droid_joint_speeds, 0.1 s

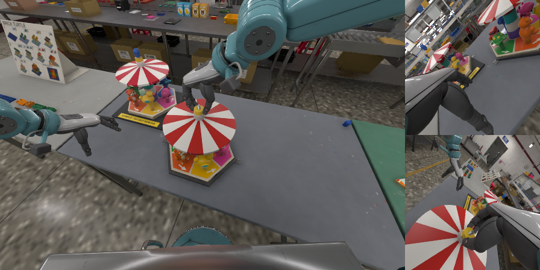R joints 143 23 -122 112 105 -33 28, 463 -2 230, 0 -1 -100, 57 82 -1, 22, tips 15 28 124, 21 65 125, 4 64 125. L joints 33 83 -26 124 78 -53 8, 453 330 106, 0 0 -100, -87 50 0, 96, tips 15 12 123, 21 -106 124, 4 -106 125. Torso joints 241. Base. Camera 170 -3 487, 61 -2 -79, -3 -100 0

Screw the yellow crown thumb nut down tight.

[0.42, -0.48, -0.19, 0.29, -1.19, -0.34, 2.92, 0.93, -0.001, -0.030, 0.010, 0.000, 0.020, 0.010, 0.000, 0.010, 0.010, 0.02, -0.07, -0.01, -0.01, -0.06, -0.06, 0.02, 0.00, 0.000, 0.000, 0.000, 0.000, 0.000, 0.000, 0.000, 0.000, 0.000, 0.007, 0.000, 0.000, 0.00]
